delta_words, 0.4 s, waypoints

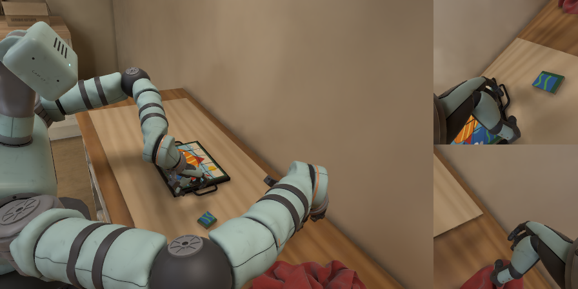R 266 502 467, 0 100 1, 81 0 58, 29, tips 13 11 91, 13 68 91, 5 37 62. L -17 575 623, -1 100 -1, -81 -1 -59, 30, tips 12 -10 91, 13 -68 92, 6 -37 60. Base. Camera 627, 5 54 84, 100 -10 0

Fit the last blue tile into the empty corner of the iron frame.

R right 0 open 1t500500500i500500500m500500500 L right 49 down 26 near 70 ccw 10 open 1t501501500i500500500m500501503 B500500500
